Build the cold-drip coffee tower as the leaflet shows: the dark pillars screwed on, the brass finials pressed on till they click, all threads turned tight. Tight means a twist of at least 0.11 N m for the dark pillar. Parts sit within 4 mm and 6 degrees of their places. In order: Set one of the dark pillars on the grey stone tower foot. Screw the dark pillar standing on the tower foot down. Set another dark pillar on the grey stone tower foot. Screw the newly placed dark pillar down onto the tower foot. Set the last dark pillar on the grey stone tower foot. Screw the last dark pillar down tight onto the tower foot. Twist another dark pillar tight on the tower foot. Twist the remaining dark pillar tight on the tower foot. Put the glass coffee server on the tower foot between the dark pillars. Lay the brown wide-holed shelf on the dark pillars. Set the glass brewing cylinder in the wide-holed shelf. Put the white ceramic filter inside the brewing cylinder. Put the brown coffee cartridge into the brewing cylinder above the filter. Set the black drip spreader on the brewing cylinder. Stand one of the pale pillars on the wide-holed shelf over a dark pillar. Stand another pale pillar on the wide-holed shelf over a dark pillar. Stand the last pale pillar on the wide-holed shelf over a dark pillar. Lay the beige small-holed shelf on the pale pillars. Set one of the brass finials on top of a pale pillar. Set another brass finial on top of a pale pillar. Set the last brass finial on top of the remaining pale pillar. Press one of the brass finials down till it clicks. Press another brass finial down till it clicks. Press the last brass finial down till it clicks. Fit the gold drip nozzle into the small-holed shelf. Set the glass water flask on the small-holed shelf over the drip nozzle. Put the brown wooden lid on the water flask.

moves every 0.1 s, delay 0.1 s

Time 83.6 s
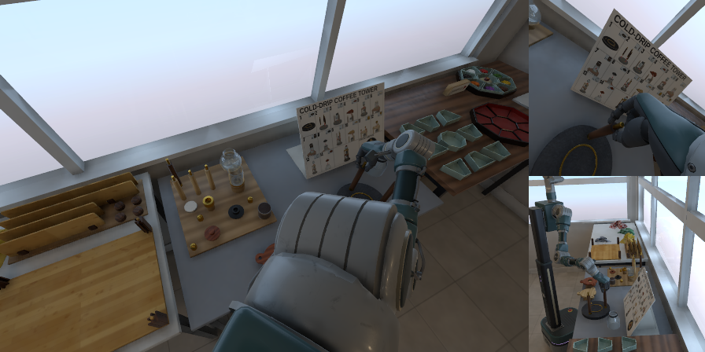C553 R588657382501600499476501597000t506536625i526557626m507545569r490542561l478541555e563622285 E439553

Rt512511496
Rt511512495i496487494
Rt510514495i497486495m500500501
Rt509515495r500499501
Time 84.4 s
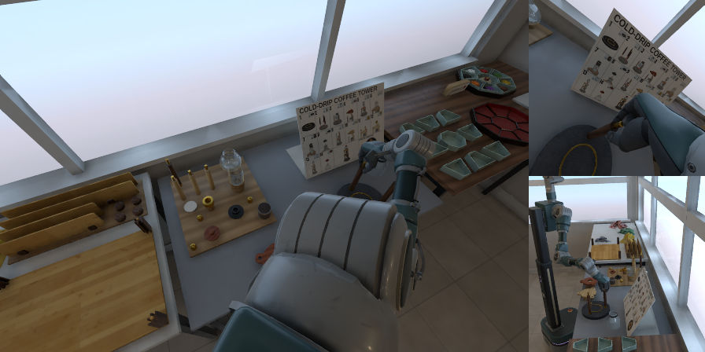C553 R588657381501600499476501597006t516532625i516561626m507545570r490541562l478541555e563622285 E439553

Rt494497500i504502500
Rt488501500i510499500
Rt486505500i513495500
Rt490508499i510493499
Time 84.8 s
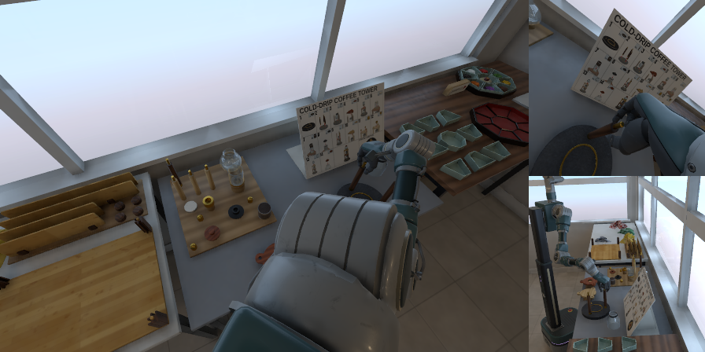C553 R588657381501600499476501597012t511527625i519565626m507545570r490541562l478541555e563622285 E439553

Rt499510499i503491498
Rt507513499i496488497
Rt512514498i493485495
Rt513508499i494489496
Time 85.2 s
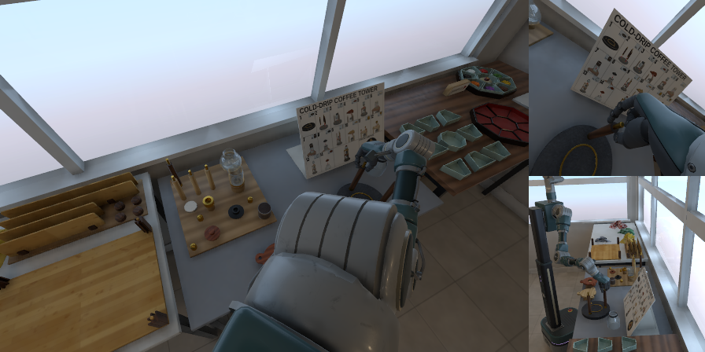C553 R588657382501600499476501597000t503537624i528557625m507545570r490541562l478541555e563622285 E439553

hold
Rt512509498i494489496
Rt512510497i494488495
Rt512512496
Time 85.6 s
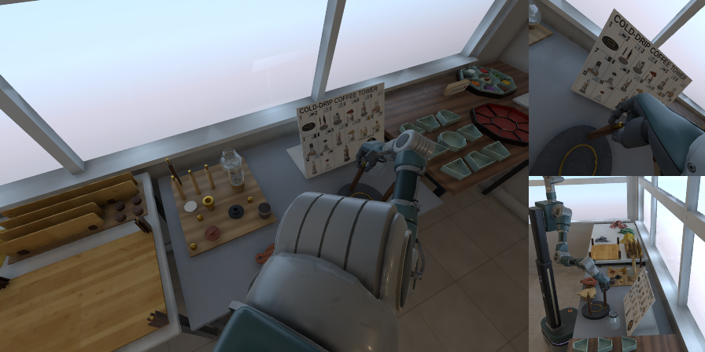C553 R588657382501600499476501597001t506535625i525557626m507545570r490541562l478541555e563622285 E439553

Rt512513495i496487494
Rt511515495i496486494
Rt510516494
hold
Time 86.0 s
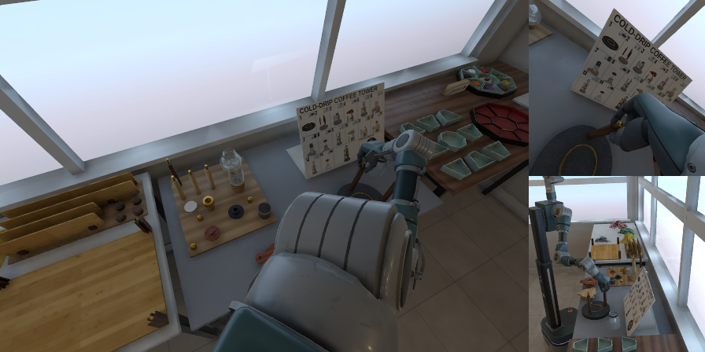C553 R588657382501600499476501597006t513532625i517560626m507545570r490541562l478541555e563622285 E439553

Rt502499499i499501500
Rt501496500i499504500
Rt501495500i500505500
Rt497497500i502503500
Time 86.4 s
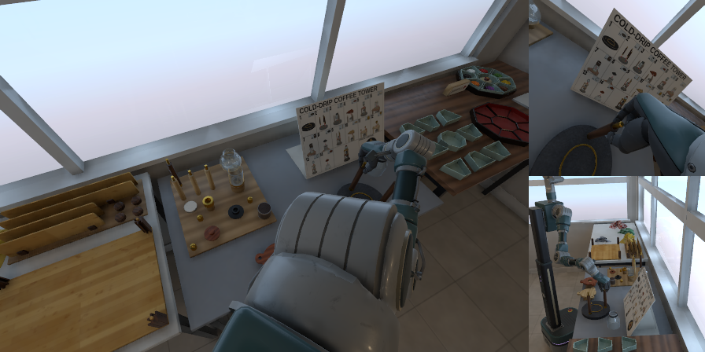C553 R588657381501600499476501597009t515530624i515562626m507545570r490541562l478541555e563622285 E439553

Rt491500500i508500500
Rt486504500i512496500
Rt487507500i512494500
Rt495508500i506492499
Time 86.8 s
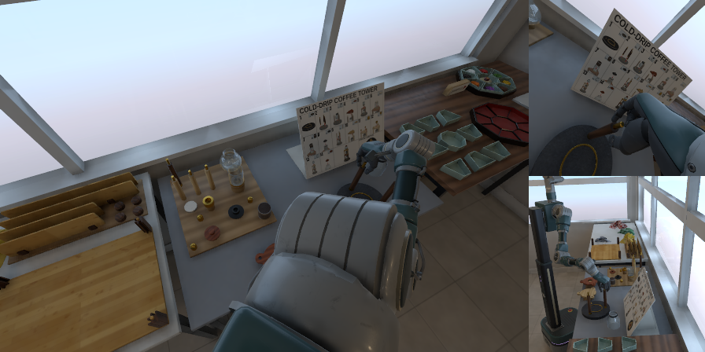C553 R588657381501600499476502597011t508528625i523564626m507545570r490541562l478541555e563622285 E439553

Rt504512499i498489498
Rt511514498i493485496
Rt513509499
Ri494489496
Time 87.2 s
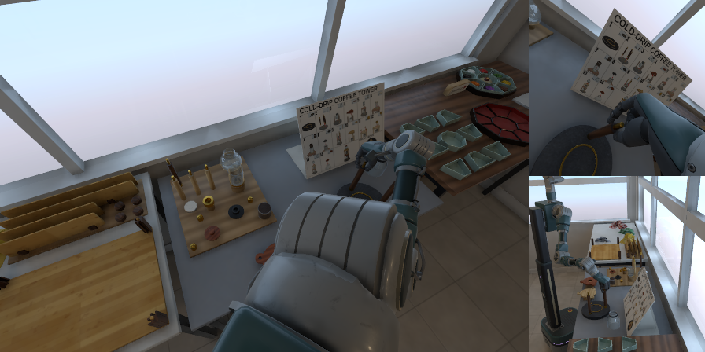C553 R588657382501600499476501597000t504537625i527556626m507545570r490541562l478541555e563622285 E439553

Rt512509498i495489495
Rt512510497i495488495
Rt511512496i495488494
Rt512513495i495487494
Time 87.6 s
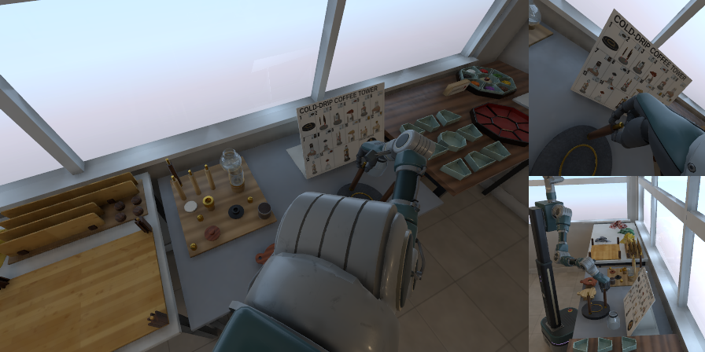C553 R588657382501600499476501597002t507534625i524558626m507545570r490541562l478541555e563622285 E439553

Ri495486494
Rt510515494
Rt509516494
Rt503500500i499501500
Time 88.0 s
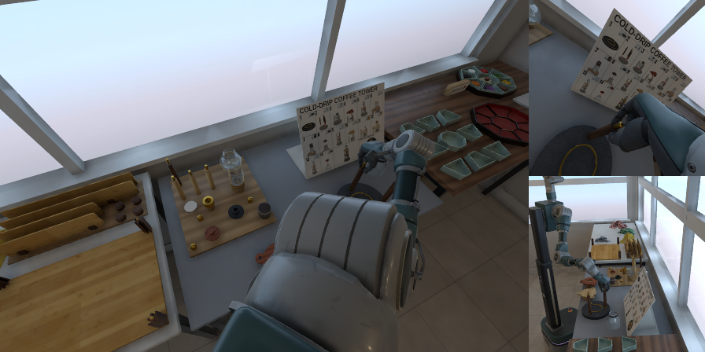C553 R588657381501600499476501597006t514532625i517560626m507545570r490541562l478541555e563622285 E439553

Rt501498500i499503500
Rt501496500i500505500
Rt499496499
Rt494498500i506501500
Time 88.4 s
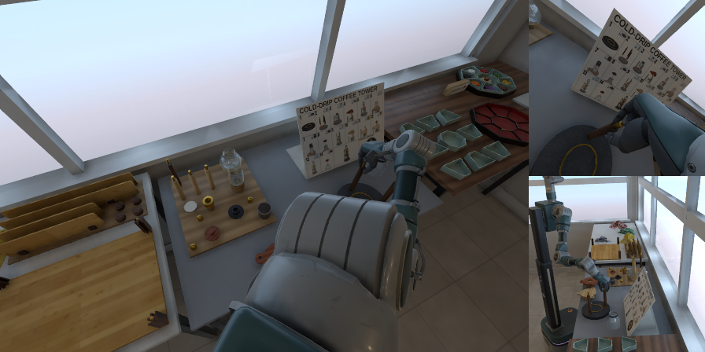C553 R588657381501600499476501597010t516529625i515563626m507545570r490541562l478541555e563622285 E439553

R499500500t488502500i511497500
Rt486506500i513494500
Rt490508500i508493500
Rt500510499i501491498
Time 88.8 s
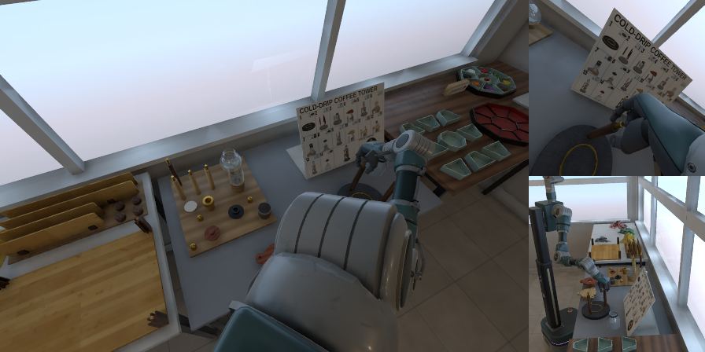C553 R588657381501600499476502597009t505529625i526562626m507545570r490541562l478541555e563622285 E439553

Rt508514498i494487496
Rt512515498i493485495
Rt512508499i494489496
Rt512508499
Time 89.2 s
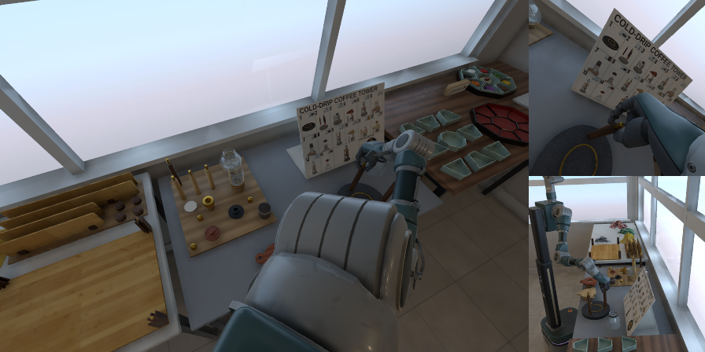C553 R588657382501600499476501597000t504538624i527557625m507545570r490541562l478541555e563622285 E439553

Rt513509498i495489495
Rt512510497i495488495
Rt512512495i494487494
Rt512513495
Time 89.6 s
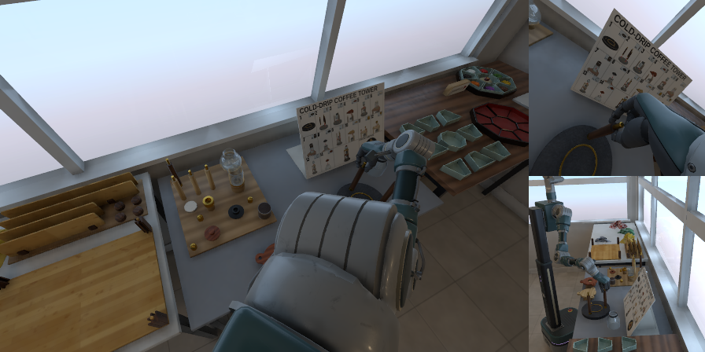C553 R588657382501600499476501597002t507535625i524559626m507545570r490541562l478541555e563622285 E439553

Ri496485494
hold
Rt507517495i500485495
Rt502499499i499502500
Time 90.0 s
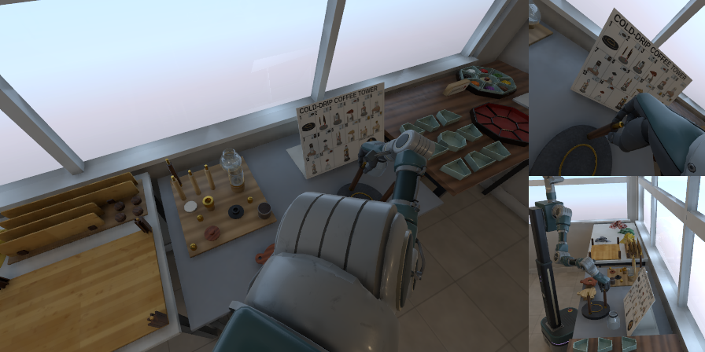C553 R588657382501600499476501597006t514532625i516560626m507545570r490541562l478541555e563622285 E439553

Rt501496499i499505500
Rt500495499
Rt496497500i504502500
Rt490500500i509499500
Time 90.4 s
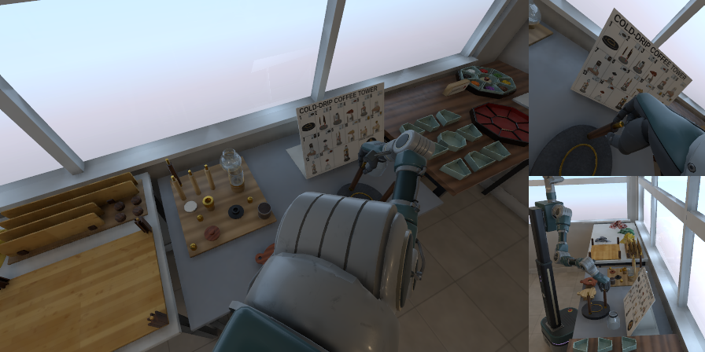C553 R588657381501600499476501597011t516529624i515564626m507545570r490541562l478541555e563622285 E439553

Rt486505500i513495500
Rt488507500i511494500
Rt496509500i504492499
Rt506512499i497488497
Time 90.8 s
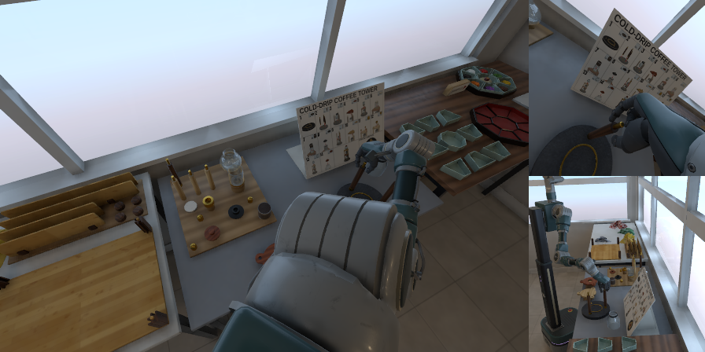C553 R588657382501600499476502597007t503531624i528561626m507545570r490541562l478541555e563622285 E439553

Rt512515498i493485495
Rt513509499i494488496
Ri494489496
Rt512509498i494489495
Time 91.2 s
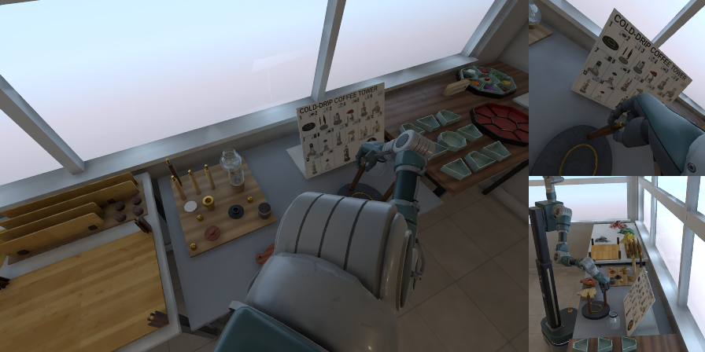C553 R588657382501600499476501597000t505537625i527556626m507545570r490541562l478541555e563622285 E439553

Rt512510497
Rt512511496i495487494
Rt512513495i495487494
Ri495486494
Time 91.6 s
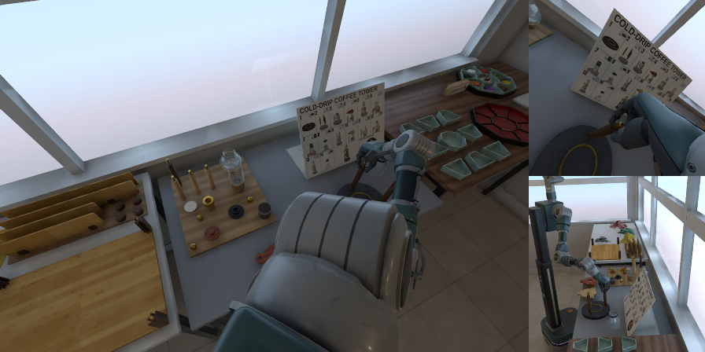C553 R588657382501600499476501597003t508534625i524559626m507545570r490541562l478541555e563622285 E439553

hold
Rt509516495
Rt503500499i498501500
Rt502497499i498503500
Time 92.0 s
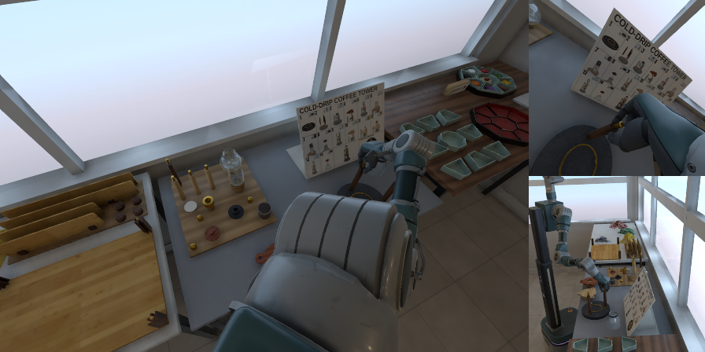C553 R588657381501600499476501597006t514532625i517560625m507545570r490541562l478541555e563622285 E439553

Rt501495500i498505500
Rt498497500i501503500
Rt492499500i507501500
Rt487503500i512497500
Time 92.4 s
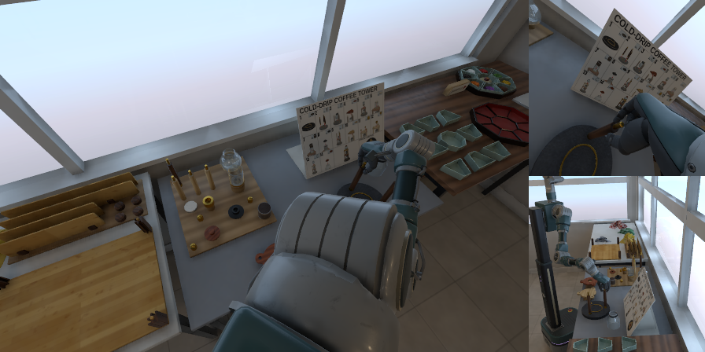C553 R588657381501600499476501597013t515527625i516565626m507545570r490541562l478541555e563622285 E439553

Rt487506500i513494500
Rt493508500i507492499
Rt502511499i499490498
Rt510514498i494486496
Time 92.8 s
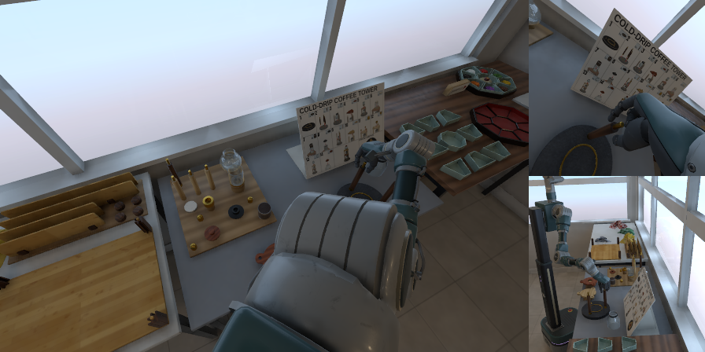C553 R588657382501600499476501597003t502533625i529558625m507545570r490541562l478541555e563622285 E439553

Rt512514497i493485495
Rt512508499i494489496
hold
Rt512509498i494489495
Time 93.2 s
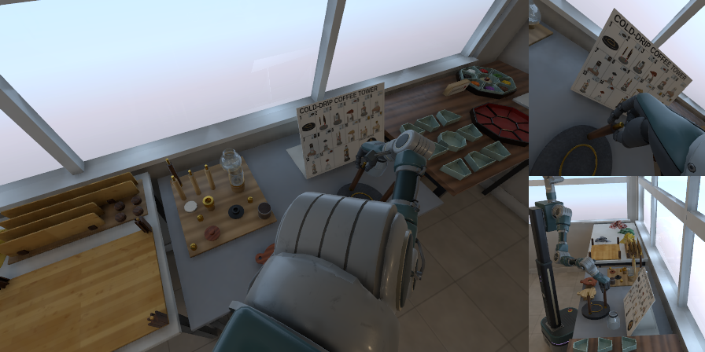C553 R588657382501600499476501597000t505536625i526557626m507545570r490541562l478541555e563622285 E439553

Rt512511496
Rt512512495i495487494
Rt512513495i496486494
Rt511514495i496486494
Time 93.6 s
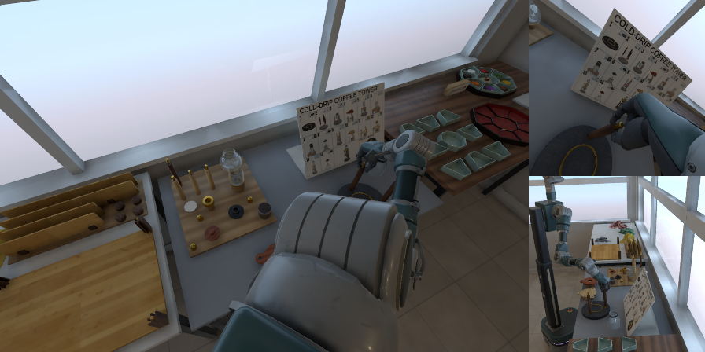C553 R588657382501600499476501597004t509533624i521560626m507545570r490541562l478541555e563622285 E439553

Rt510516495
Ri500485495
Rt503498500i499502500
Rt502495500i499505500
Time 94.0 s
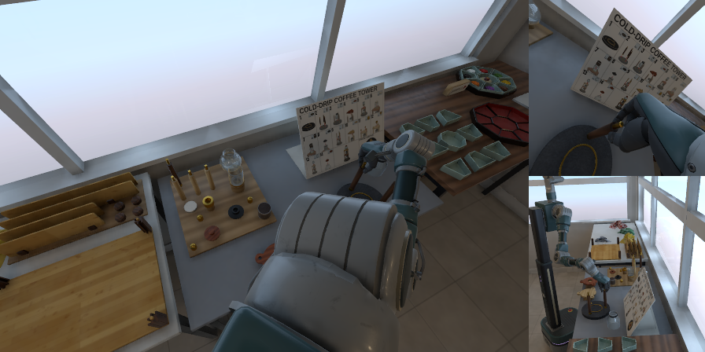C553 R588657381501600499476501597006t514532625i515561625m507545570r490541562l478541555e563622285 E439553

Rt501495500i500504500
Rt495497500i505502500
Rt489501500i510498500
Rt486506500i513495500
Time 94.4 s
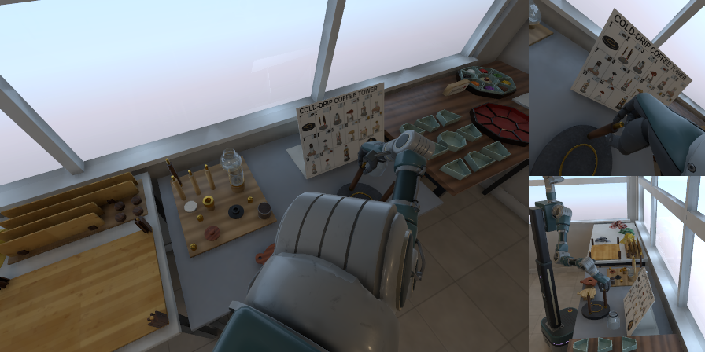C553 R588657381501600499476501597013t515527625i516565626m507545570r490541562l478541555e563622285 E439553

Rt490508500i510493500
Rt498510499i502491498
Rt507513498i495488496
Rt512514497i493485495
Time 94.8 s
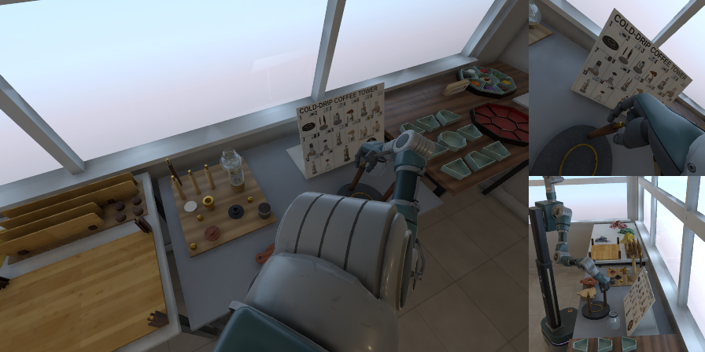C553 R588657382501600499476502597002t502534625i529558625m507545570r490541562l478541555e563622285 E439553

Rt512508499i494489497
Rt512508499i495489496
Rt512509498i494489495
Rt512510497
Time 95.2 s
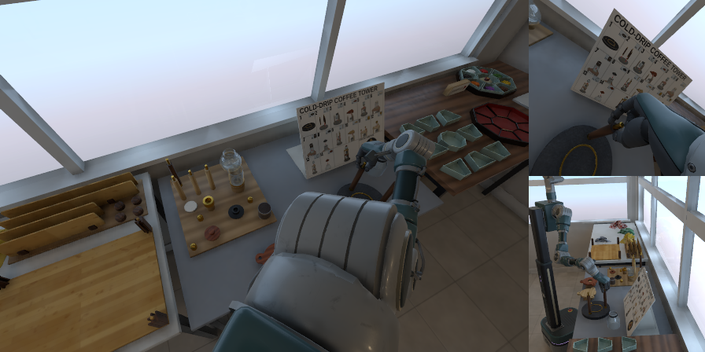C553 R588657382501600499476501597000t505536625i526557626m507545570r490541562l478541555e563622285 E439553

Rt513512496i495488494
Rt512513495i495487494
Rt511514495
hold
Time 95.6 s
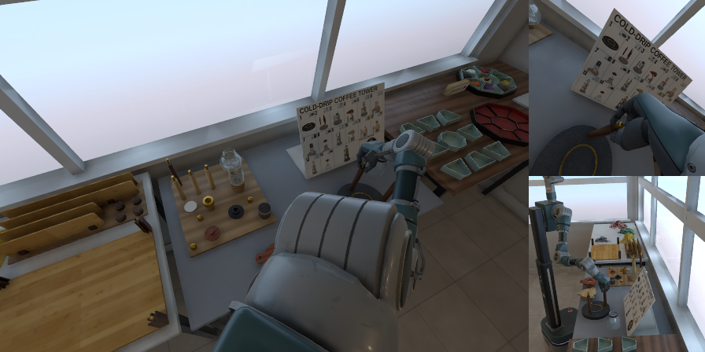C553 R588657382501600499476501597004t510533625i521560626m507545570r490541562l478541555e563622285 E439553

Ri500485495
Rt502499499i498501500
Rt502496499i498504500
Rt501495500i499504500
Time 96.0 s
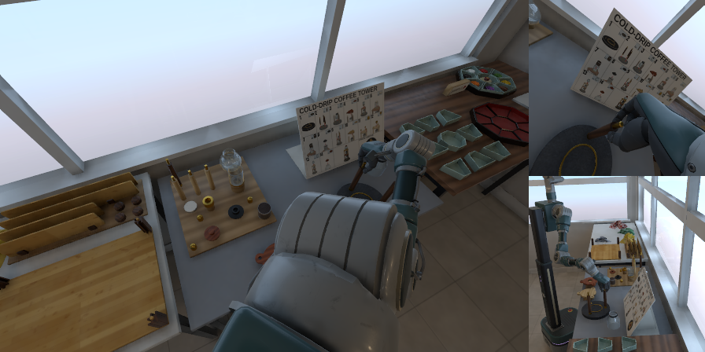C553 R588657381501600499476501597007t515531625i516562626m507545570r490541562l478541555e563622285 E439553

Rt497497500i502503500
R499500499t491500500i508500500
Rt486504500i512496500
Rt487506500i512494500
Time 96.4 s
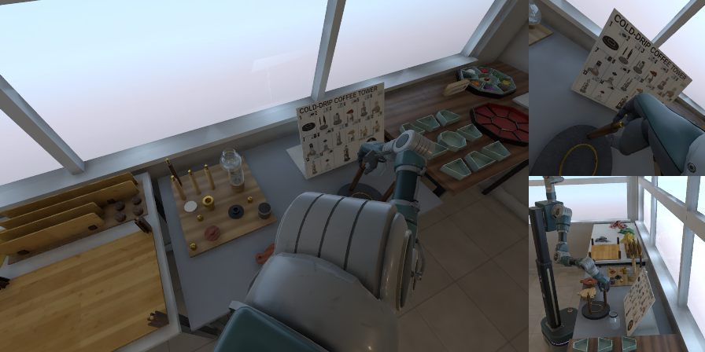C553 R588657381501600499476501597012t512528624i518565626m507545570r490541562l478541555e563622285 E439553

Rt495508500i506492499
Rt504512499i498489498
Rt511515498i493485496
Rt513509499i493488496
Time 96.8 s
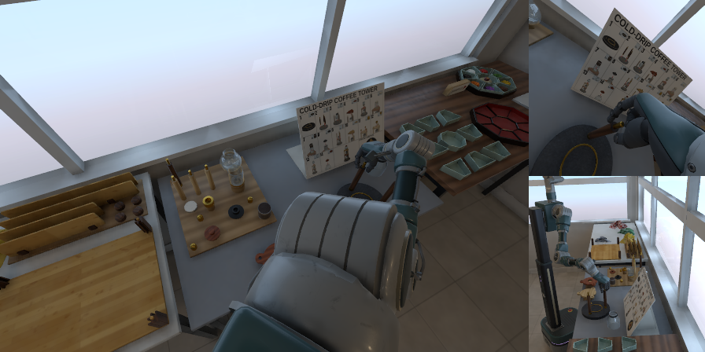C553 R588657381501600499476501597000t503536625i529557625m507545570r490541562l478541555e563622285 E439553

Rt512508499
Rt512508498
Rt511510497i495488495
Rt512511496i495487494
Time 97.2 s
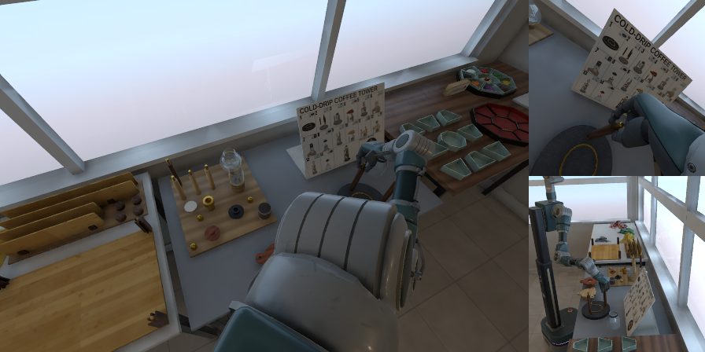C553 R588657381501600499476501597001t507535625i525558626m507545570r490541562l478541555e563622285 E439553

Rt512513496i495487494
Rt511514495i496486494
Ri497485494
Rt509516494i498484494
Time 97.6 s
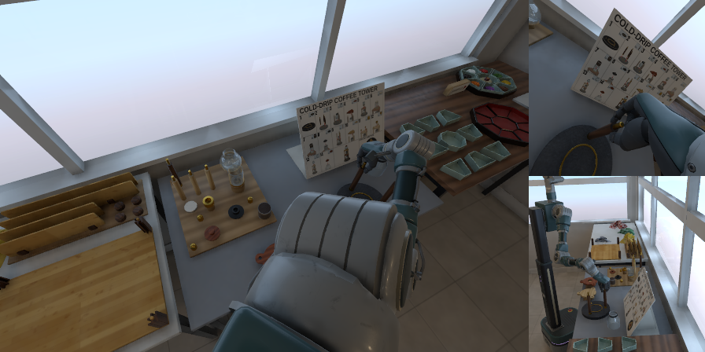C553 R588657381501600499476501597005t512533625i520560626m507545570r490541562l478541555e563622285 E439553

Rt503499500i497500500
Rt502497500i498502500
Rt500495500i499504500
Rt499496499i501503499
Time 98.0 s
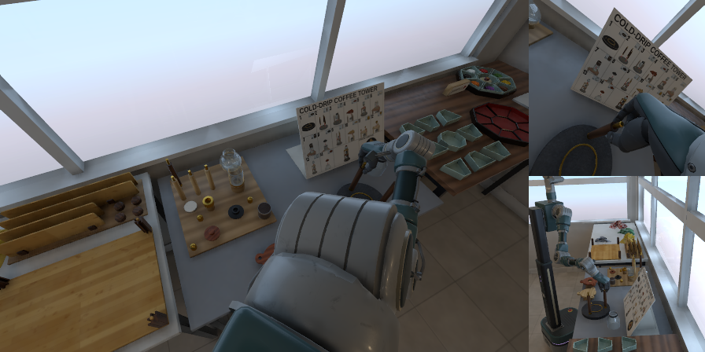C553 R588657381501600499476501597009t516530625i515563626m507545570r490541562l478541555e563622285 E439553

Rt493498499i506501499
Rt488503500i511498500
Rt486506500i513494500
Rt491508500i508493500
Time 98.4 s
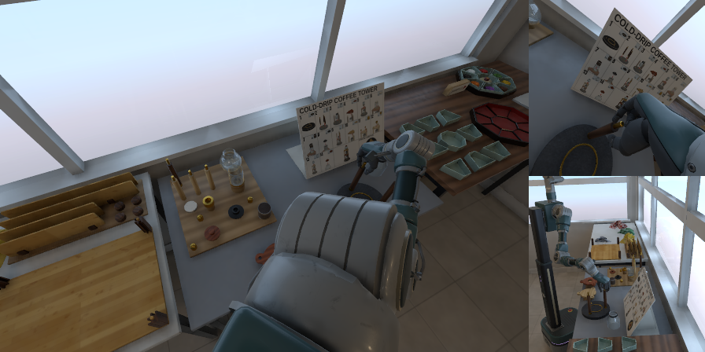C553 R588657381501600499476502597012t510528624i521564625m507545570r490541562l478541555e563622285 E439553

Rt500510499i501490498
Rt509513499i495487497
Rt512514498i493485495
Rt512508499i494488496
